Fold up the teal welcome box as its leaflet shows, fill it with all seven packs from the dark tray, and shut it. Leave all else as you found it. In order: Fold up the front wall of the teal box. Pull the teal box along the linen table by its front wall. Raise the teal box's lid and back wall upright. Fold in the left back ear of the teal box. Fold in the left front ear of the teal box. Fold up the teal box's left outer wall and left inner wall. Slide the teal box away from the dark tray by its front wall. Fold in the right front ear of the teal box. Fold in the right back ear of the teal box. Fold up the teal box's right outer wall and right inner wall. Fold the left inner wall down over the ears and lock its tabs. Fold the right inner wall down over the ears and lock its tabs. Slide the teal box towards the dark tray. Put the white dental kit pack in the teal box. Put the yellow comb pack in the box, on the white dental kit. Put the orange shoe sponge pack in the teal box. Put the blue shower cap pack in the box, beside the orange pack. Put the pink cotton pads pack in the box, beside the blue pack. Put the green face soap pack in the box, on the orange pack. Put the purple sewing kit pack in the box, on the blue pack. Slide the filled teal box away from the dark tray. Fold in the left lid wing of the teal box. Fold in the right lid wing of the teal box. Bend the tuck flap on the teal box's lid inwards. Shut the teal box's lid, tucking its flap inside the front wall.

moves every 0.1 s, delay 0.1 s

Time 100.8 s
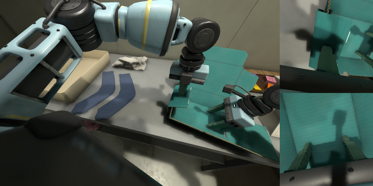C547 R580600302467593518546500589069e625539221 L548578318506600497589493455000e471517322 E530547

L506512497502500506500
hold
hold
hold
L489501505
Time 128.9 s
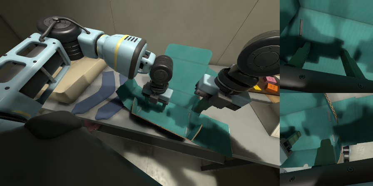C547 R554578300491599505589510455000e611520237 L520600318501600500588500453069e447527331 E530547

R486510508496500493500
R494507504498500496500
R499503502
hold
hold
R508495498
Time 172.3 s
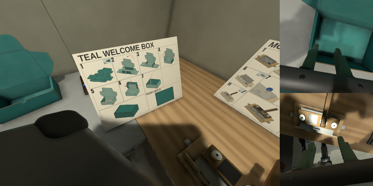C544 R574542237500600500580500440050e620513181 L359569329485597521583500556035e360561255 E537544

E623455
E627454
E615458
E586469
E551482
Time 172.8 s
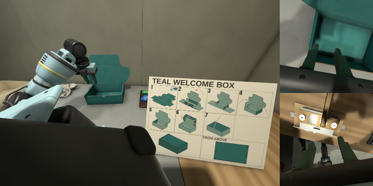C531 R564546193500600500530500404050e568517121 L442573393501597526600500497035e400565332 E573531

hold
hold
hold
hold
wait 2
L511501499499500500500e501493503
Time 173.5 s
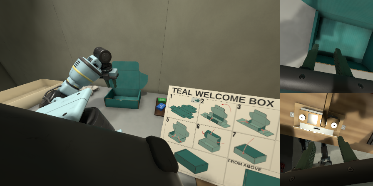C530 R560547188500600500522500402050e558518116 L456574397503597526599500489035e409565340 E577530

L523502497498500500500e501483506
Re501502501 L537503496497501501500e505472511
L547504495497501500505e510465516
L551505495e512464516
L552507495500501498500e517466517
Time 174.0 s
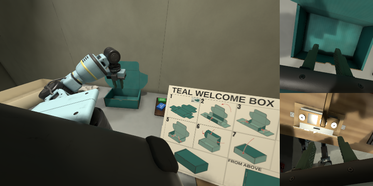C530 R560546188500600500522500402050e559518116 L473575395502598522599500489040e413550347 E577530

L553507495501502497500
L553507495502503497500
L554507495
L552507496502502498500
L553507495502502497500e535503522
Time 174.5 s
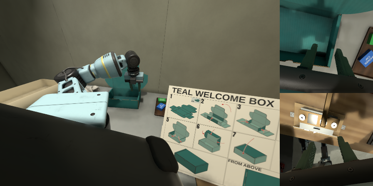C530 R560546188500600500522500402050e559518116 L501579393506597524599497485040e429544359 E577530

L552506493501502497500e538506521
L552506491501502497500
L551506489501503497500
L551506486501503497500
L550505484501502497500
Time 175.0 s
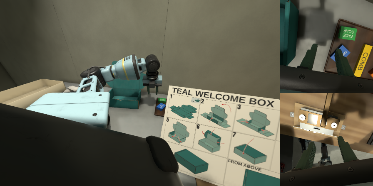C530 R560547188500600500522500402050e559518116 L530582388512596525598493481040e451547369 E577530

L550506483501503497500
L550506484500503497500
L550506483500503498500
L550506483500503498500
L550505483500502497500e543504499
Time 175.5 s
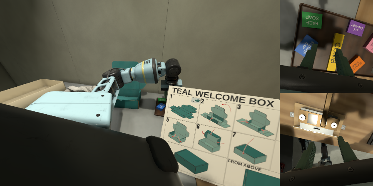C530 R560547188500600500522500402050e559518116 L557586379517595525596489476040e476551372 E577530

L550505483501502497500
L550504483501503497500
L550506483500503497500
L549506484500503497500
L549506483500503497500
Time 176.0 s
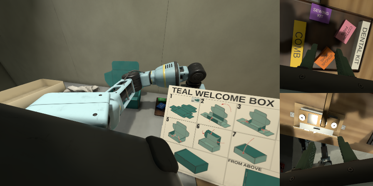C530 R560546188500600500522500402050e559518116 L584588370523594524595484471040e500553367 E577530

L547505484501502497500
L544505485501502497500e535500483
L533504489500502498500
L522502493
L510501497
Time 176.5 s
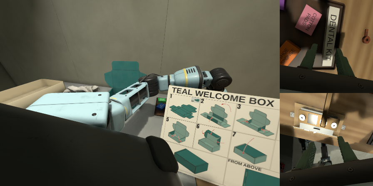C530 R560546188500600500522500402050e558518116 L606591362527593523593481468040e517553359 E577530

L503500499
hold
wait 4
L500500499
hold
hold
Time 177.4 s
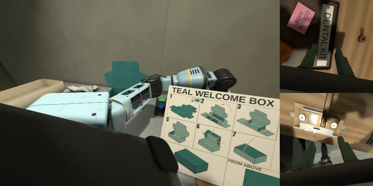C530 R560546188500600500522500402050e559518116 L608591362528593523593480468040e518553359 E577530

hold
L500507506500499500500
L501514512500498500500
L503519515500498500500
L505519512500498500500
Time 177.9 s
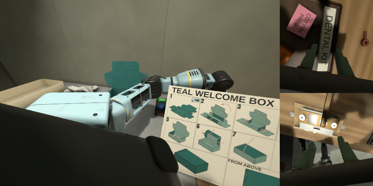C530 R560546188500600500522500402050e559518116 L608596366527593524593480470040e518555359 E577530

L504518508
L504514505
L502509502
L501503500
hold
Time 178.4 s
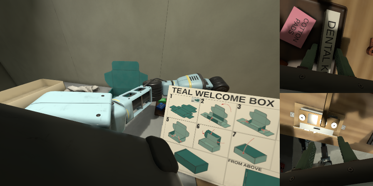C530 R560546188500600500522500402050e559518116 L610602368527593524594481471040e519558358 E577530

L500499500500500499481
hold
hold
hold
hold
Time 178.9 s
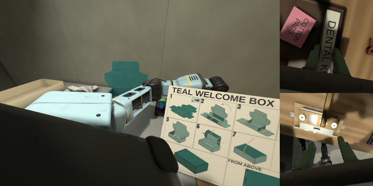C530 R560546188500600500522500402050e559518116 L610602368528593524593480471029e519558358 E577530

L500501500500500500491
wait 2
L497490497
L493479495
L486466494500498500500
L477462494500494501500e486482509
L467470499500489501500
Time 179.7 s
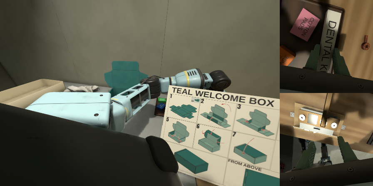C530 R560546188500600500522500402050e559518116 L604589366527593525595480474028e515553361 E577530

L459483506499484501500
L456492510499482502500
L456496511499481502500
L457497512499481502500
L457497512499481501500
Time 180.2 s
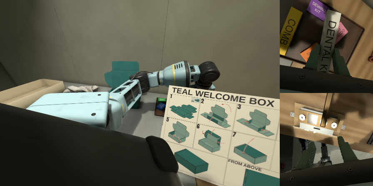C530 R560546188500600500522500402050e559518116 L583584369517594531598481502028e503551366 E577530

L457498511499481501500
L457498511499481502500
L458497512499481502500
L458497511500482502500e471494505
L458497511500482501500
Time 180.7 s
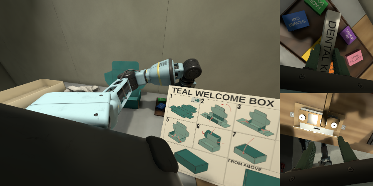C530 R560546188500600500522500402050e559518116 L558583376502594533590484539028e484550371 E577530

L458497511499481501500
L458498511499481502500
L458497511499482502500
L457497511499482501500
L456497511499481501500
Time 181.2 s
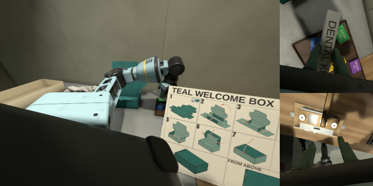C530 R560547188500600500522500402050e559518116 L535581382490595530572486568028e467549372 E577530

L454498511499482501500
L452498510499482501500
L449499509499483502500
L448500508499484502500
L447500507499485501500
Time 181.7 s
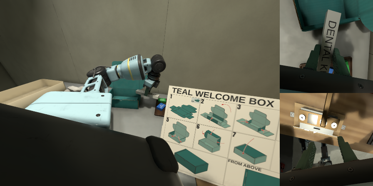C530 R560547188500600500522500402050e559518116 L508581387479595524546488588028e446545367 E577530

L447500507499485501500e455480479
L447501506499486501500e458471475
L448501506500486501500e462465471
L450505506500487501500e468462469
L456510505500489500500e477469473
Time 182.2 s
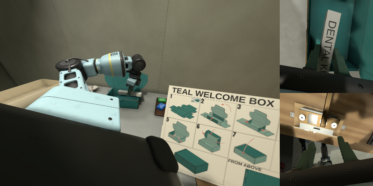C530 R560546188500600500522500402050e559518116 L480582391472595516521490597028e424530354 E577530

L473522503500493500500
L490534501500497500500
L499537501
L500534500
L500525500
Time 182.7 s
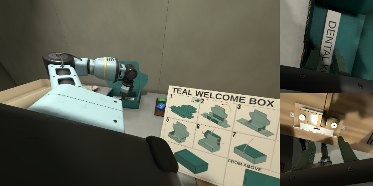C530 R560547188500600500522500402050e559518116 L473596392471595514515490598028e422527350 E577530

L500517500500500500510
L500508500500500500508
hold
hold
hold
hold
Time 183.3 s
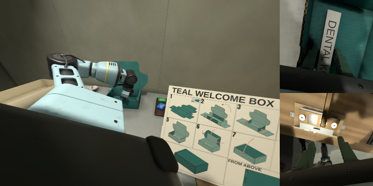C530 R560547188500600500522500402050e559518116 L473602392471595514515490598036e423528352 E577530

Le498509501
Le495516501
Le495519501
Le495519501
Le496519501
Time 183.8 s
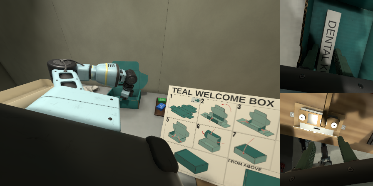C530 R560546188500600500522500402050e559518116 L473602391471595514515490598036e421535352 E577530

Le497519501
Le498519501
L500499500e499516501
hold
hold
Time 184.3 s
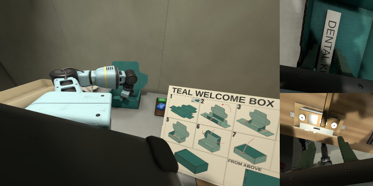C530 R560547188500600500522500402050e559518116 L473602391471595514515490598036e419544352 E577530

L500499500
L500490500
L500478500499501498500e498492497
L500469500495503493500e493485492
L501464499491505489510e494480491
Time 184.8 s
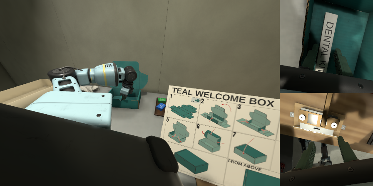C530 R560546188500600500522500402050e559518116 L473594392475596512516492598036e418540351 E577530

L510464499491508489500e501482497
L523470499493510492500
L538483499496512497500
L549495499500513502500
L554500498502514504500
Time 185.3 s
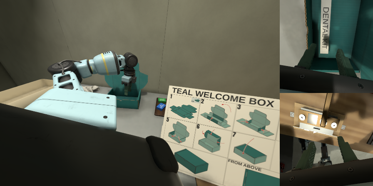C530 R560547188500600500522500402050e559518116 L488581391486599505535500594046e426536357 E577530

L554501498503514504500e545512528
L553500498503515503500e549517526
L552500497502516503500
L548502495501517502500
L541504493500518501500
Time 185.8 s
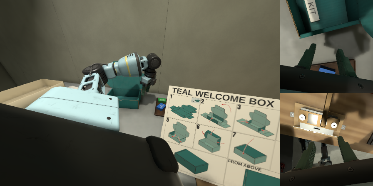C530 R560547188500600500522500402050e559518116 L516582389483598513560500580046e451544369 E577530

L535504492498518500500
L531504492497518499500
L528504492497518499500
L526504492497519499500
L524505491497519499500
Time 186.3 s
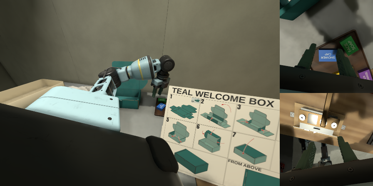C530 R560547188500600500522500402050e559518116 L531584385488598514582502557046e463549371 E577530

L523505491496518498500
L522505491496518498500
L522505491496518499500
L523505491496518499500
L523504491496518498500
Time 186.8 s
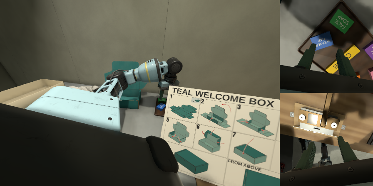C530 R560547188500600500522500402050e559518116 L544586381494599510597504526046e473552372 E577530

L523504491496519498500
L522505491496518499500
L522505491496518499500
L522505491496518499500
L520504492497516499500e515501498
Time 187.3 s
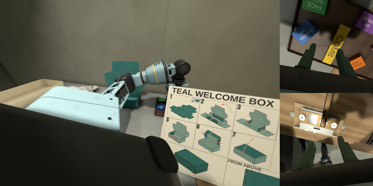C530 R560547188500600500522500402050e559518116 L557589375499600503599502488046e485557371 E577530

L517504493497514499500e512499498
L510502496498508499500e509503498
L503501499e502503499
Le500501500
hold
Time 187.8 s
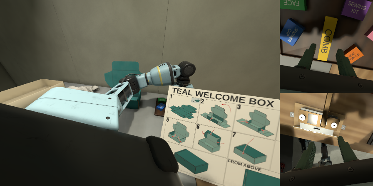C530 R560547188500600500522500402050e559518116 L562590374500600500597500475046e489557370 E577530

L500501500
L500509500
L500517500500499500500
L500521501500498500500
L500522501
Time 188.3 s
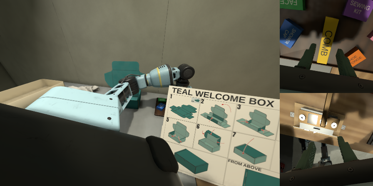C530 R560547188500600500522500402050e559518116 L562596374500600500597500476046e488559370 E577530

L500519500
L500515500
L500508500
L500503500
hold
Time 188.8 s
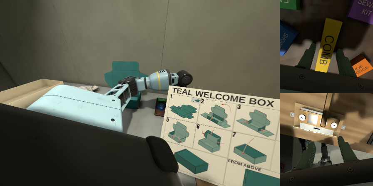C530 R560547188500600500522500402050e559518116 L562603374500600500597500477046e487560370 E577530

L500500500500500500478
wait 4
L500500500500500500494
hold
hold
L500489500
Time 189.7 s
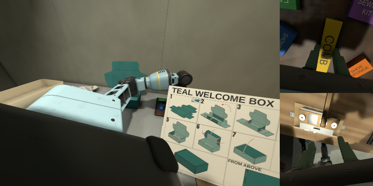C530 R560547188500600500522500402050e559518116 L562603374500600500597500477029e487560370 E577530

L499476500
L496466501500496500500
L491463503500492500500
L485470504500488500500
L481481505500484500500
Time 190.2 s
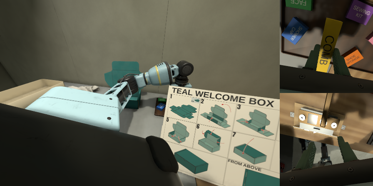C530 R560547188500600500522500402050e559518116 L558587375500600500599500487029e486556371 E577530

L479490506500482500500
L479496506500481501500
L479498506500481501500
L479498506500482500500
L479497506500482500500
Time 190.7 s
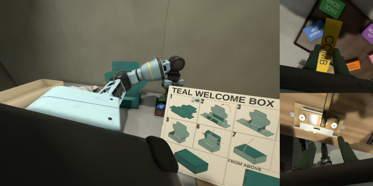C530 R560547188500600500522500402050e559518116 L547584378500600500598500522029e474553372 E577530

L479498506500482500500
L479498506500482500500
L478498506500482500500
L478498506500482500500
L479498506499482500500
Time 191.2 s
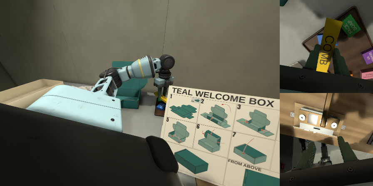C530 R560547188500600500522500402050e559518116 L535583381500600501584499554029e462548371 E577530

L477498506499481500500
L476498506500482500500e478492496
L474498506500482501500
L472498506500482500500
L468499507500482500500
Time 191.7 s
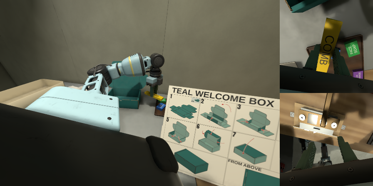C530 R560547188500600500522500402050e559518116 L522582384500600500561500579029e448543368 E577530

L463498507500482500500
L457499507500483500500
L451499507500484500500e458487477
L448500506500485501500e460490475
L447500506500486501500e462491473
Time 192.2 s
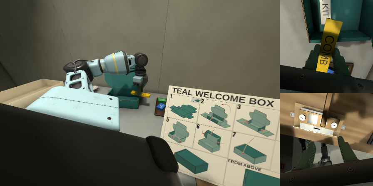C530 R560547188500600500522500402050e559518116 L498581388500600500533500594029e428536357 E577530

L447500506500487500500e465492471
L449502506500487500500e468494471
L458512505500489500500e476499477
L472523504500493501500e484502485
L485531502500496501500e492505493
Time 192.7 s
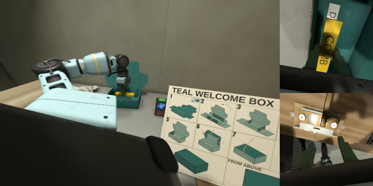C530 R560546188500600501522500402050e559518116 L475585391500600500514500599029e414533346 E577530

L495531501
L500525500
L501516500500500500510
L500508500500500500509
hold
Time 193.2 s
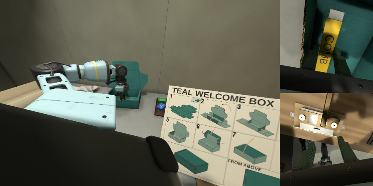C530 R560547188500600500522500402050e559518116 L473598391500600500511500599038e412535345 E577530

L500500500
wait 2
L500489500
L501477500500500500518
L504465500500502500500e502496501
L510461500500505500500e505498505
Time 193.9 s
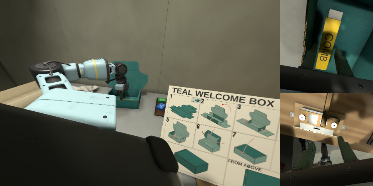C530 R560547188500600500522500402050e559518116 L473591391500600500512500599051e413534344 E577530

L526473499501510500500
L539489499501516500500
L546498499501519501500
L547500500501519501500
L546500499501519500500e532510525
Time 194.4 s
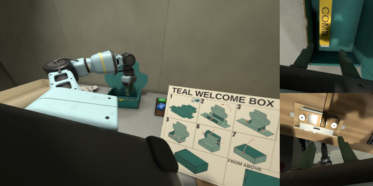C530 R560547188500600500522500402050e559518116 L491581391499600502536498593056e425534356 E577530

L545500499501519500500e534514524
L544500498502519500500
L543501497502519500500
L539501495502518500500
L535501493501518500500
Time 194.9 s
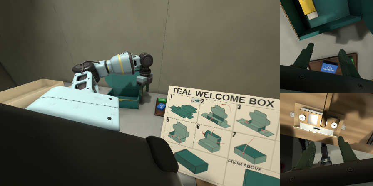C530 R560547188500600500522500402050e559518116 L514582390500600505567497574056e444541366 E577530

L532502492501519500500
L529503491502519500500
L528503490502519500500
L526503489501519501500
L525503488501519501500
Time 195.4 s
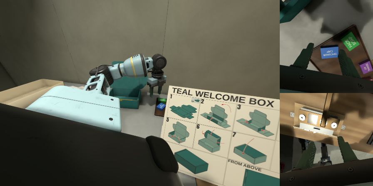C530 R560547188500600500522500402050e559518116 L531583385501600507589496546056e458546371 E577530

L525504488501519500500
L524504488502519500500
L524504488502518500500
L525503487501518500500
L524503488501519500500
